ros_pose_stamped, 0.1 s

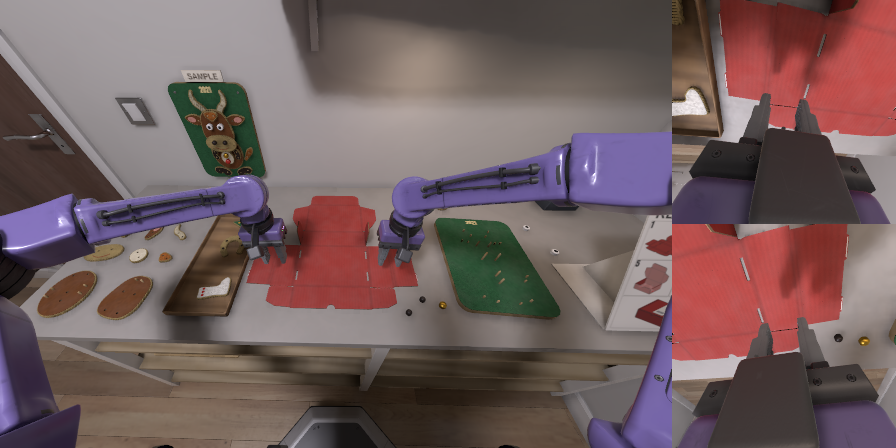R 483 -141 77, 1 8 -100, -2 -100 -8, 35. L 490 162 79, 1 -8 -100, -2 -100 8, 35. Base. Head 0 45. Camera 132 -1 562, 71 0 -71, 0 -100 0
right_pose: {position: {x: 0.4827, y: -0.1413, z: 0.0775}, orientation: {x: -0.999, y: 0.012, z: -0.003, w: 0.039}}
right_gripper: {position: 0.0350}
left_pose: {position: {x: 0.4896, y: 0.1618, z: 0.0788}, orientation: {x: 0.999, y: -0.011, z: 0.005, w: 0.039}}
left_gripper: {position: 0.0351}
base: {forward: 0.0000, left: 0.0000, turn_left: 0.000}
head: {pan: 0.000, tilt: 0.786}

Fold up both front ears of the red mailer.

right_pose: {position: {x: 0.4329, y: -0.1482, z: 0.0624}, orientation: {x: -0.999, y: 0.012, z: 0.000, w: 0.038}}
left_pose: {position: {x: 0.4388, y: 0.1708, z: 0.0626}, orientation: {x: 0.999, y: -0.010, z: 0.000, w: 0.040}}
